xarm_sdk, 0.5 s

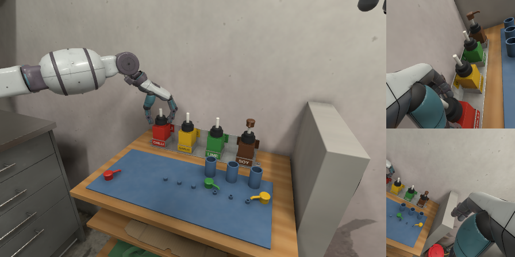R 520 -330 509, 0 0 -100, 100 0 0, 119, tips 21 -14 152, 30 130 154, 6 130 155. L 904 206 120, -1 1 -100, -71 70 2, 57, tips 21 -19 153, 30 -96 155, 5 -96 155. Camera 255 -270 472, 80 40 -44, 46 -89 2
right.set_servo_cartesian([519.9, -329.9, 509.1, -180.0, -0.1, 90.0])
right.set_gripper_position(850)
right.move_thumb(21.3, -13.6, 151.9)
right.move_index(29.9, 129.6, 153.6)
right.move_middle(5.8, 130.3, 154.5)
left.set_servo_cartesian([904.3, 206.5, 120.2, 179.1, 0.3, -134.4])
left.set_gripper_position(404)
left.move_thumb(21.0, -19.2, 153.1)
left.move_index(30.1, -96.2, 154.6)
left.move_middle(5.4, -96.2, 154.9)

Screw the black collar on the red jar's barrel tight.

right.set_servo_cartesian([520.6, -330.5, 508.8, -180.0, -0.2, 90.0])
right.move_thumb(21.2, -13.5, 151.9)
right.move_index(30.0, 129.5, 153.6)
left.set_servo_cartesian([906.2, 205.2, 119.8, 180.0, 0.6, -91.7])
left.move_thumb(21.1, -19.5, 153.1)
left.move_index(30.1, -96.8, 154.7)
left.move_middle(5.4, -96.8, 154.8)
